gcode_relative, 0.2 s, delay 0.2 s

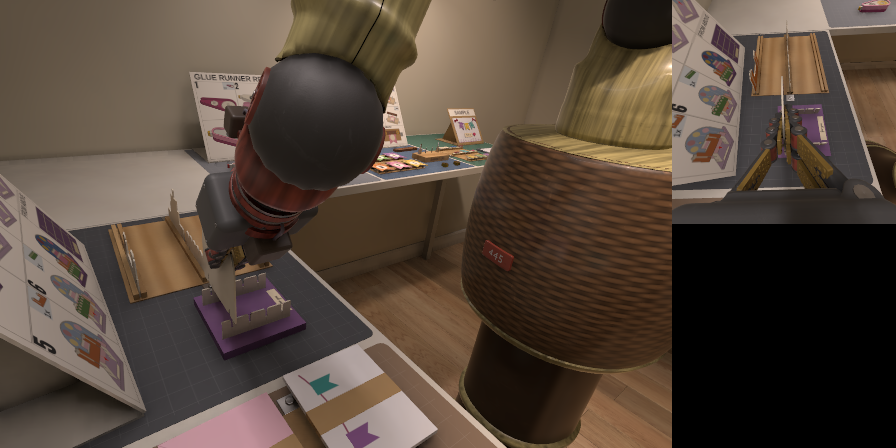R 634 -23 119, 16 -69 -71, -97 -23 0, 1. Camera 669 390 356, -37 -83 -42, -93 37 8

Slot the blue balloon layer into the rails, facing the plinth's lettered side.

G91 G1 X-1.1 Y-2.6 Z-4.6 A0.0 B0.0 C0.0 S0.0
